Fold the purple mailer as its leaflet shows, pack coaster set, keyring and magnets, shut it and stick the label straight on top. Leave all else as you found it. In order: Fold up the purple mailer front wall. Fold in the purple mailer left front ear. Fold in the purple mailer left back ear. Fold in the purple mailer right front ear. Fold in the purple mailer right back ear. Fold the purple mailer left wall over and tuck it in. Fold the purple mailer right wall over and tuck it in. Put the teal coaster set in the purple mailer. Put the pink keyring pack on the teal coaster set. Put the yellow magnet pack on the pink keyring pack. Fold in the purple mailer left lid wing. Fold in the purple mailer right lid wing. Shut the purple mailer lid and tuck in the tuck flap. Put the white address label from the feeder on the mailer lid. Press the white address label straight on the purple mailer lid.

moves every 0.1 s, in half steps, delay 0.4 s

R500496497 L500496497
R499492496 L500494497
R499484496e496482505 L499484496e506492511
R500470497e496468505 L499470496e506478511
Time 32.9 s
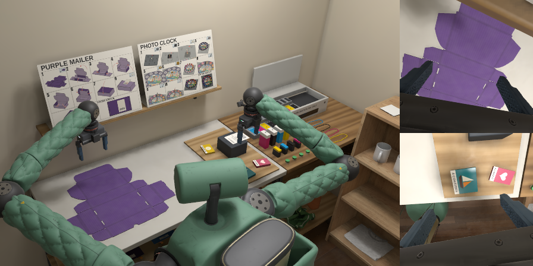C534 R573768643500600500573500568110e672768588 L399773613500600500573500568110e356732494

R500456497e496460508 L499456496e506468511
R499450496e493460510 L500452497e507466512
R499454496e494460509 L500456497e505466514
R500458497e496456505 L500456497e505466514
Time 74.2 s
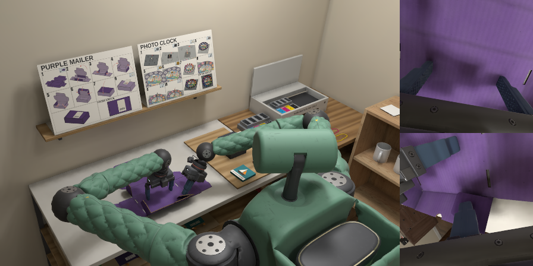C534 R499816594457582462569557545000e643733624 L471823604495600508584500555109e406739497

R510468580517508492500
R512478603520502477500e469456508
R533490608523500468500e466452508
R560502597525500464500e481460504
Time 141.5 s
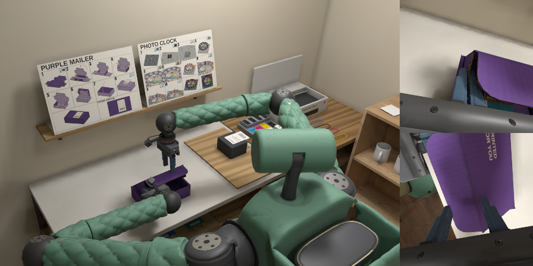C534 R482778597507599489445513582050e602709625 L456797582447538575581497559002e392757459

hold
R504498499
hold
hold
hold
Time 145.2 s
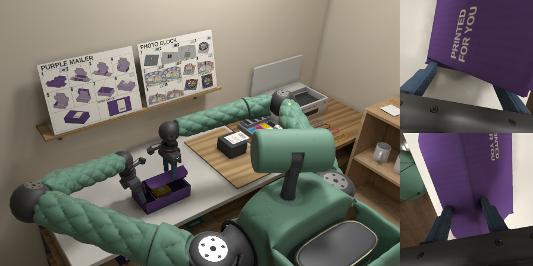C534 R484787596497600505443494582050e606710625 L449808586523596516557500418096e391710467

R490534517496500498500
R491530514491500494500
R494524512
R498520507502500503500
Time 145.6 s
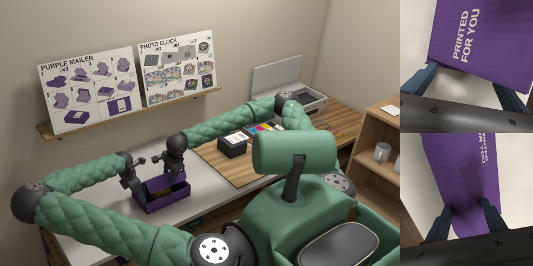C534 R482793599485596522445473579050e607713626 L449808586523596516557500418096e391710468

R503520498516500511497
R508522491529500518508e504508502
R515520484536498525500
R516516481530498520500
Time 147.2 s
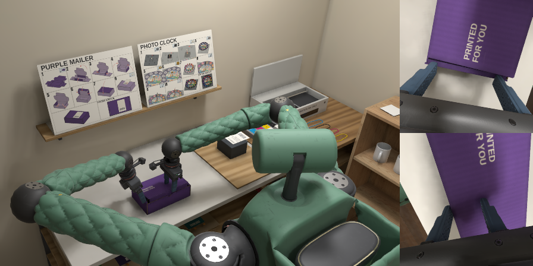C534 R484806596500600500443500582050e603720626 L449808586524596516557500418096e391710468

R503482498
R508458504496502498500
R531436532489510498500
R557430562481520502500e578488507 L503510498
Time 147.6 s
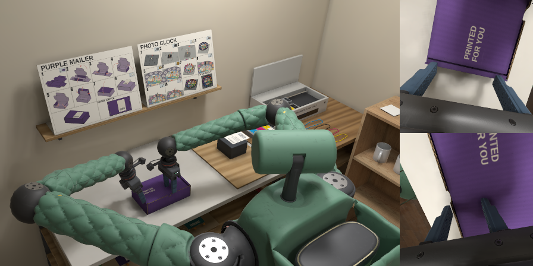C534 R484807596506599491443511582050e601722625 L449808586524596516557500418096e391710468

R576438585475526504500e599496506 L503492498e506510518
R580456587475528504497e596510501 L506472501498500504477e505496514
R584466592474530502500e593518498 L509462516498500507500e503496510
R582470589474528502500e581518494 L513464530499500508460e520484550
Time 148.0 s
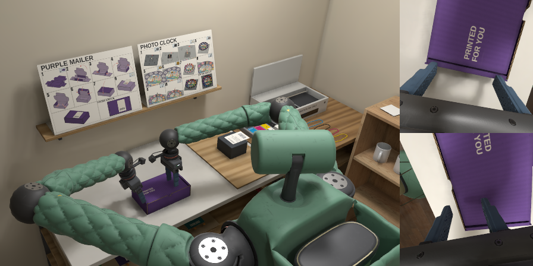C534 R490796603505598483450517585050e612718626 L449808586524596516557500418096e391710468

R583476590474530502500e572520493 L515476536496500508460
R584482592475530504495e566522491 L516474541496500511460
R584484595474530505500e562524489 L515476536496500511474
R582484593472530503500e547524490 L514474535497500510478
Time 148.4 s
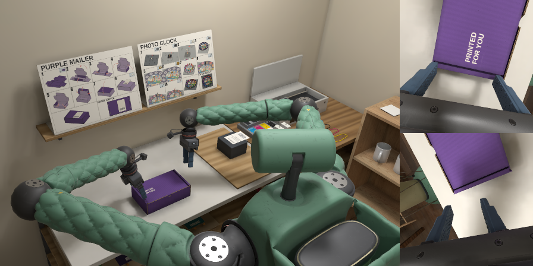C534 R508788623497593464468533589047e635720626 L451802590520597515557501418073e392707471

R581486592474530502500e534524492 L512480529498500507500
R577486590475528504496e527520492 L509482526498500507488
R579488588474528502500e518522494 L508484521498500507500
R582488593474530502497e512522496 L506484518
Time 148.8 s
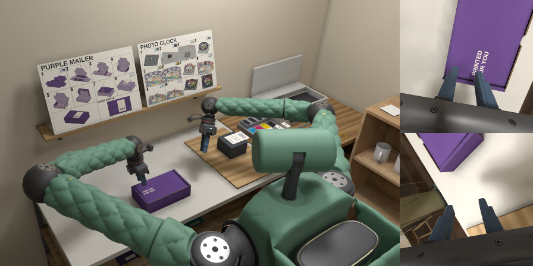C534 R526785644484584448487551585042e652723622 L454797598513599512557502418012e398701482

R581490594474532502500e502522499 L504490509500500503500e513506528
R580492593474532502500e491526502 L500496500e508508521
R580496590472530503500e479526506 Le506504515
R582504593472532503497e469534508
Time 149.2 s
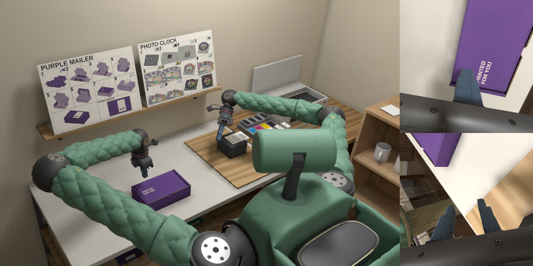C534 R544783664470572437503567574035e661726620 L456794604509599510557503418000e401699488

R576508591472532503500e454536512
R572518589471534502500e438542517
R566532585471534502500e420566517
R555542576472532503500e401586514
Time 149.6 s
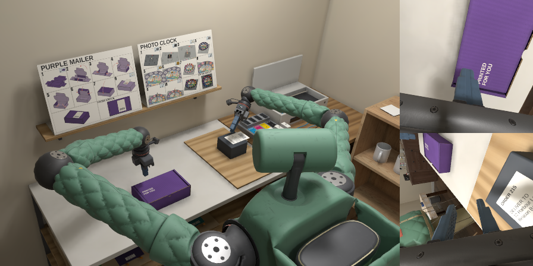C534 R562783686452557433518581556032e662731619 L456794604508599510557504418000e402698489

R540554557475528504500e387592510
R526554535480524503500e383580510
R512536513487514500500e403548508
hold
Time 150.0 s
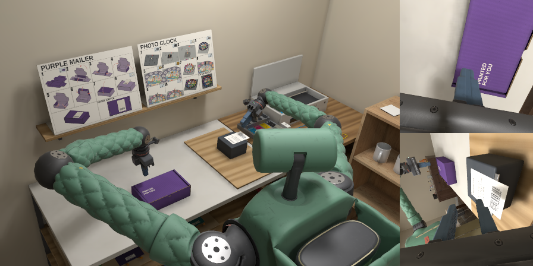C534 R577789706434541437526591531032e653742620 L456794604508599510557504418000e402698489

R497496490
hold
hold
hold
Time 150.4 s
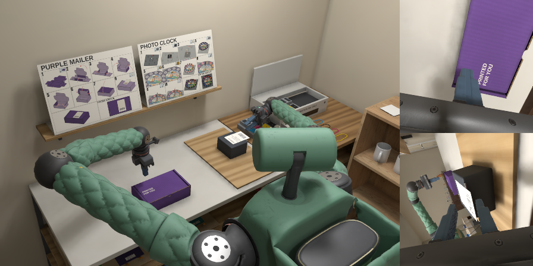C534 R582797712427534441528594519032e645751620 L456794605508599510557503418000e402698489

L498498497
L496498495
hold
hold
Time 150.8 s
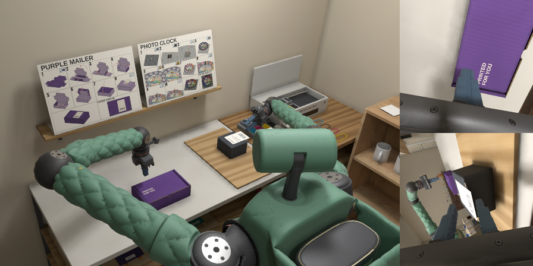C534 R581797711427534441528594519032e645751621 L456794604508599510557504418000e402698489

hold
hold
R491508482
R481516472
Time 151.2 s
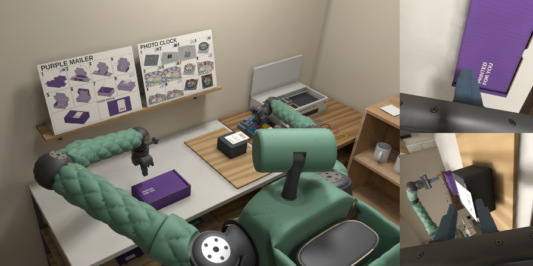C534 R581797711427534440529594519032e645751621 L456794604508599510557504418000e402698488

R473514470
R471502474
R478498481
R488496487
hold
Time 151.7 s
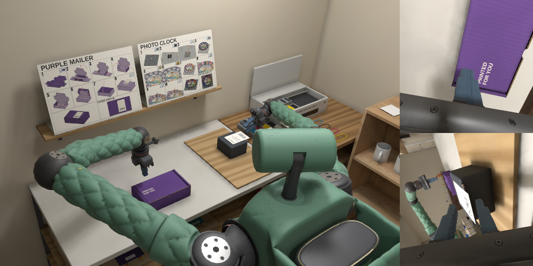C534 R579800708427534440529594519032e649753619 L456794604508599510557503418000e402698488

hold
R499496496500502500468
hold
hold
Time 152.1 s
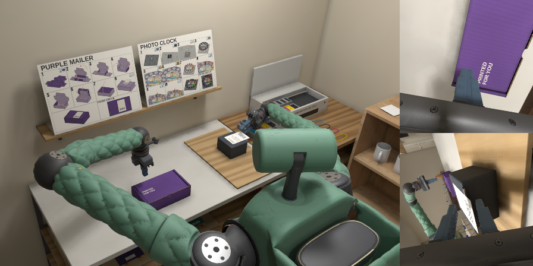C534 R574801706427534440529594519032e651754618 L456794604508599510557504418000e402698488

R501494494
hold
hold
hold
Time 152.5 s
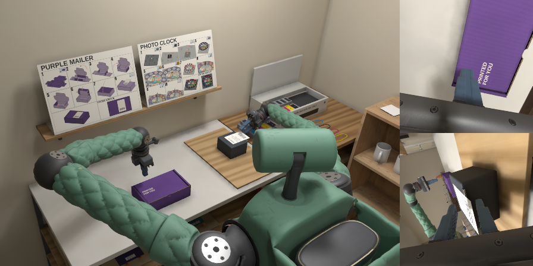C534 R574801706427534441529594519013e652754618 L456794604508599510557503418000e402698488

hold
R503482498500498500500
R503460498498498504500
R506432498492500513500
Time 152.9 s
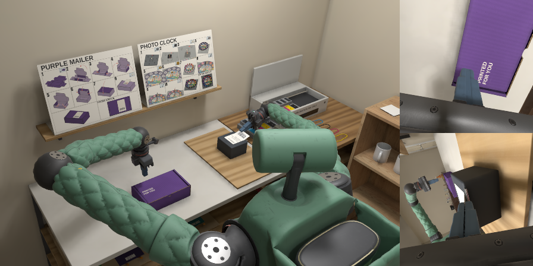C534 R574800706427533441528594518000e652754618 L456794604508599510557504418000e402698488

R502418493487502520500e468514504
R488432477492508516500e508526491
R469456458498516507500e550536473
R463464450500520503500e560536467
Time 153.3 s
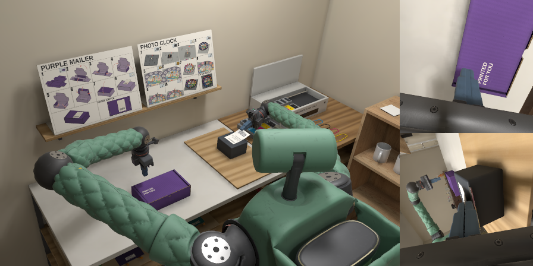C534 R575795706426530440525595517000e653753618 L456794604508599510557503418000e402698488

R453470438500526503500
R438480424501532504500
R432490416501536504500
R428496411500538503500e572504459 L499498498
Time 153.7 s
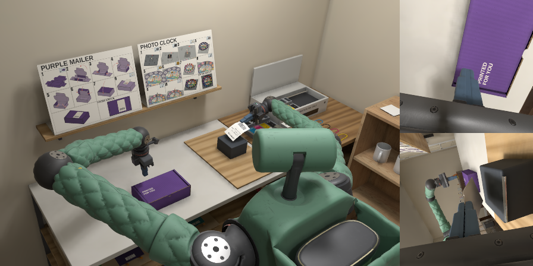C534 R571782701419521445518598510000e667758612 L456794604508599510557503418000e402698488

R428502411500538503500e560500463
R428506411501538504500e544504469
R427510410501538504500e532506476
R427512410501536504500e520516480
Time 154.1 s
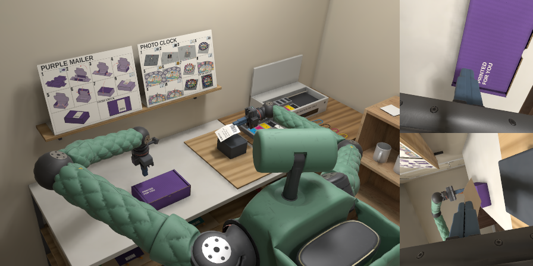C534 R557779685408519466518598507000e688759601 L456794604508599510557504418000e402698488

R430510413501536504500e506520488
R430512413500536503500
R438510421501532502500
R443508428502528503500
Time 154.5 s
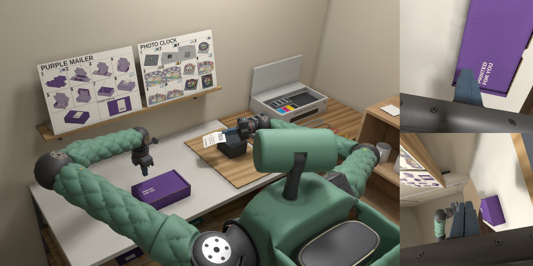C534 R542781666402516493516599502000e698758594 L456794604508599510557503418000e402698489

R446506435501526504500
R445506434500528503500e451476542
R438508424501532502500e435498544
R435514416501534502500
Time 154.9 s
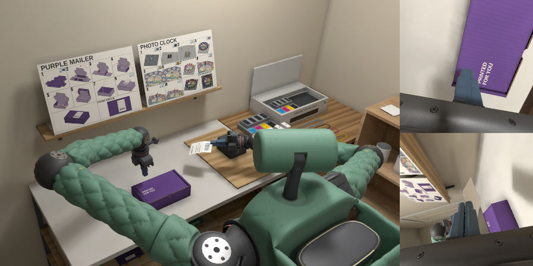C534 R527784649403514518514599499000e697757595 L456794604508599510557503418000e402698489

R431514414501536502500
R434512419501536502500
R433510418500534503500
R436510421500534503500e374598512
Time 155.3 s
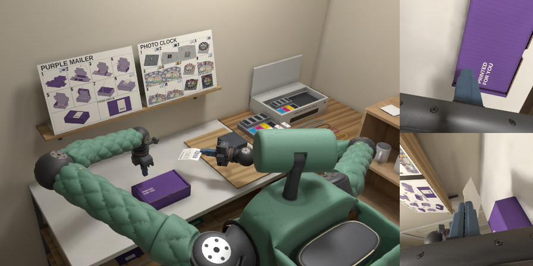C534 R514786634409512539511599496000e685756604 L456794604508599510557503418000e402698489

R437510422500532503500
R444510429501530502500
R452506439502526503500
R470504460501518502500
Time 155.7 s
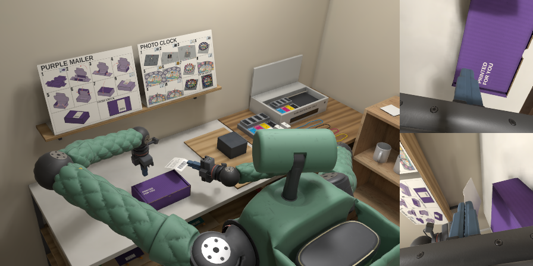C534 R500790617422510561508599494000e662773609 L456794604508599510557503418000e402698489

R488500484
hold
hold
R506520491487502502500
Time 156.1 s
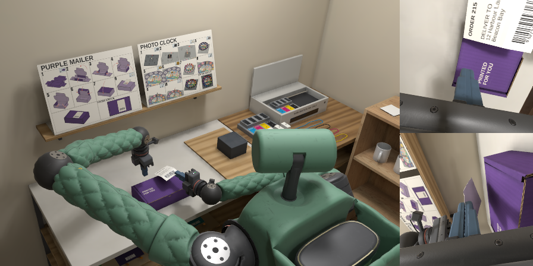C534 R488792603435509576505600493000e639789607 L456794604508599510557503418000e402698489

R507540482475504506500e499522488 L504500499
R506542481478502501500 L527510512
R504534489489500496500 L551522524
R505526494 L564534532
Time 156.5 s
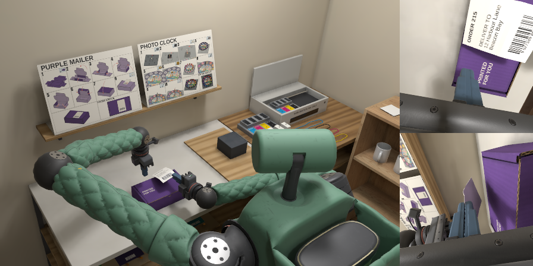C534 R487793602437510577505600492000e639790606 L456794604508599510557504418000e402698489

R505516496500500497500 L561540532e537530562
R502506496 L546540525
L526532515
L512526506
